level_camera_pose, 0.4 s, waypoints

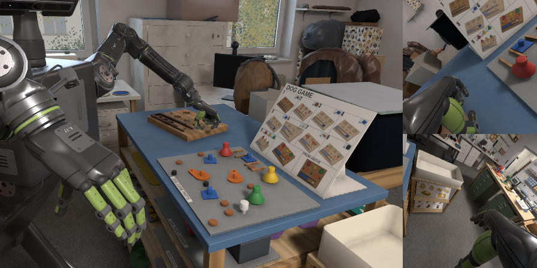R -131 268 366, 0 100 0, 97 0 -25, 96, tips 15 -12 123, 21 106 124, 4 106 125, -13 107 122, -28 104 102. L 40 471 1263, -1 100 -1, -94 -1 -33, 19, tips 17 -23 106, 17 -71 107, 6 -43 74, -9 -40 66, -21 -39 59. Base. Camera 526, 1 36 93, 100 -4 0
R467567341500600500597500475096t500500500i500500500m500500500r500500500l500500500 L510618566499600499406499467019t500500500i500500500m500500500r500500500l500500500 B500500500

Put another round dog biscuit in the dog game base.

L504620528500600499412499452020
